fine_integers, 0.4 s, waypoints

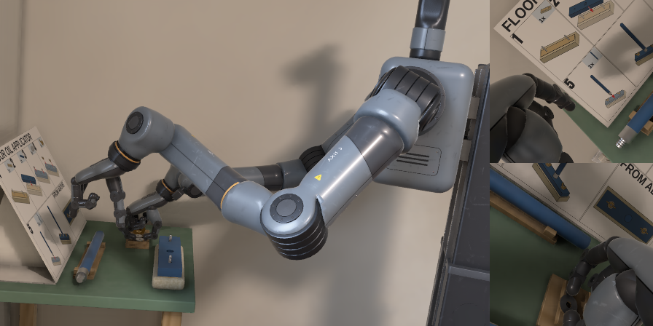R 677 -76 15, -1 0 -100, 97 23 -1, 7, tips 16 29 107, 25 60 109, 6 44 65, -13 42 58. L 634 247 169, -1 -1 -100, -100 -7 1, 63, tips 16 7 123, 28 -100 125, 6 -44 75, -13 -40 67. Base. Camera 93 1247 527, 23 -95 -19, -96 -26 11
67654,-7572,1523,-19529,-24562,114,669,1600,2904,10748,2518,6048,10877,560,4400,6492,-1343,4170,5758,63383,24677,16883,22887,-21330,24,6271,1647,735,12290,2843,-9973,12480,560,-4397,7520,-1308,-3999,6690,0,0,0

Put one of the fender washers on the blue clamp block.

66694,-6159,8679,-17830,-25836,41,0,1799,3682,10431,2420,5266,10478,560,4495,6395,-1340,4246,5696,63385,24667,16890,22886,-21330,22,3145,1688,-1433,12362,2652,-7709,12470,560,-4406,7517,-1304,-3999,6678,-3,0,4
